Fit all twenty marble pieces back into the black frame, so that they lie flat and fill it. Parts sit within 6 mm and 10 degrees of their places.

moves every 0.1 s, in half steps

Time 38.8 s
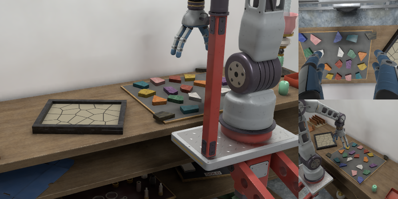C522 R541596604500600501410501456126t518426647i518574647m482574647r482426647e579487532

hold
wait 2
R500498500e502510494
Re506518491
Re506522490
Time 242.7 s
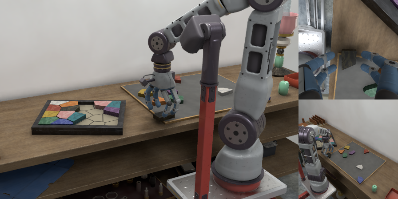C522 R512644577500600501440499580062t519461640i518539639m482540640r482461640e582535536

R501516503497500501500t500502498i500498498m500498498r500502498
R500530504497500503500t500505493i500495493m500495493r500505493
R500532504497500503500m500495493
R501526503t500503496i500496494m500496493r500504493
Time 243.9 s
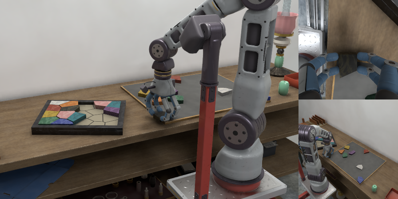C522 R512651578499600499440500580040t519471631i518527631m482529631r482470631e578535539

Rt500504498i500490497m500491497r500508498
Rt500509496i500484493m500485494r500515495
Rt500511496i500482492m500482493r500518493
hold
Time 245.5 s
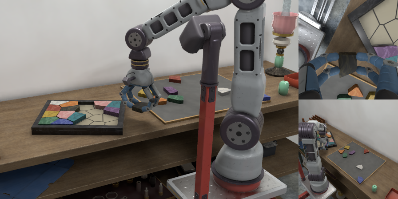C522 R491639572500600500413500549036t519473631i518525630m482526630r482472630e571535542

R429500478500464500500
R429502478500462500500
R429502478499462502500
R428504480499464502500
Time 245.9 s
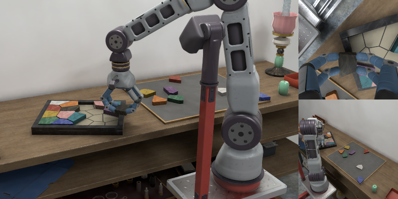C522 R478640568501600500403501526036t519473631i518525630m482526630r482472630e558536545

R430506480502464501500t500511495
R438512482502468501500
R450514484499474502500
R470514490499482502500
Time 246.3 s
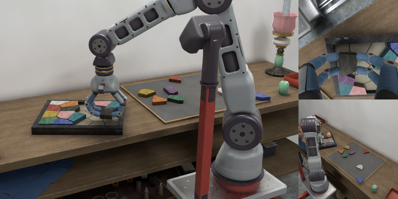C522 R464642564500600501400500501036t519473630i518525630m482526630r482472630e546539547

R487512495500488500500
R496506500
hold
R500500500499500502500
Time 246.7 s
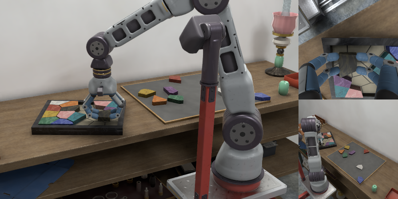C522 R463643563501600501400501497036t519473630i518525630m482526630r482472630e544539547

hold
hold
R502514501t500508496i500488496m500489496r500514495
R502526501t500503499i500495499m500496499r500505499
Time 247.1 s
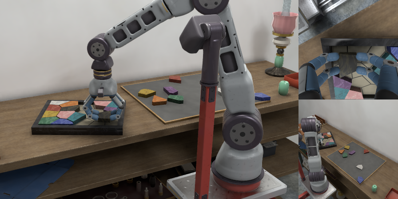C522 R463646563500600501400500497036t519473630i518525630m482526630r482472630e544539547

R502524501t500499500i500499500m500500501r500500501
R502514501i500501500m500501500r500499500
Rt500499500
R500504500501500498500t500499500i500501499r500499499
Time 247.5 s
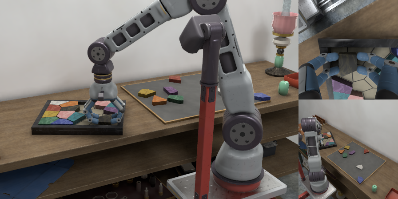C522 R463648563500600501400500497039t519472630i518527631m482528631r482471631e543540547

R500498500501500492500t500496500i500502499m500502499r500497500
R498492499500502485500t500494502i500507501m500506501r500494504
R500490500499510480500t500496503i500506502r500495504
R502490501499518480500t499499502m500503502r500499501
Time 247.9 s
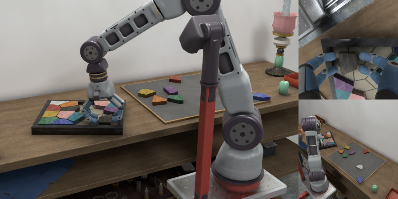C522 R463646563512599500401512502051t519466632i518533631m482533631r482465634e538541548

R501494503501524487500
R500498504500530494500
R503500503501532498500
R506502502500532500500
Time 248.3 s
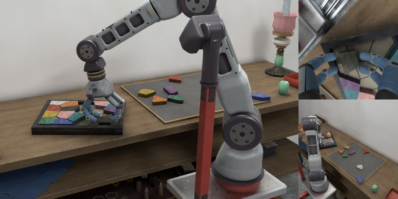C522 R464646564516599498404516524050t518467633i518533632m482533632r482466633e535542549

R506500500499532502500
R506500500500532500500
R504500500500530500500
R503500499500528500500
